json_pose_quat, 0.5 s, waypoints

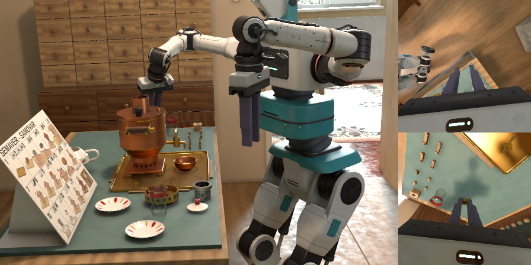R 375 -448 146, -2 -41 -91, 100 -5 0, 17. L 530 433 286, 0 0 -100, 87 50 0, 31. Base. Camera 1266 1472 675, -48 -83 -28, -86 51 -4
{"right": {"position": [0.375, -0.448, 0.146], "rotation": [0.143, 0.710, 0.673, -0.152], "gripper": 0.017}, "left": {"position": [0.530, 0.433, 0.286], "rotation": [0.001, 0.501, 0.865, 0.002], "gripper": 0.031}, "base": [0.000, 0.000, 0.000]}

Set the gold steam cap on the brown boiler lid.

{"right": {"position": [0.397, -0.366, 0.207], "rotation": [0.180, 0.485, 0.850, -0.102], "gripper": 0.009}}
